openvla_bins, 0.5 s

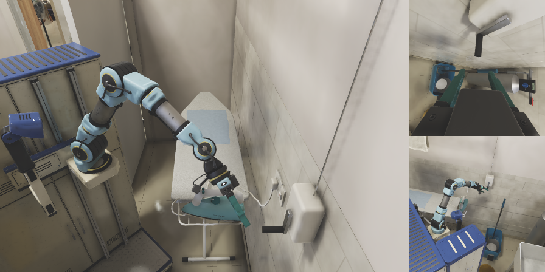R 119 253 793, 49 87 -8, 2 -11 -99, 56. Camera 1846, -1 -81 -59

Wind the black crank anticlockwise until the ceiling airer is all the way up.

128 129 128 128 128 128 177
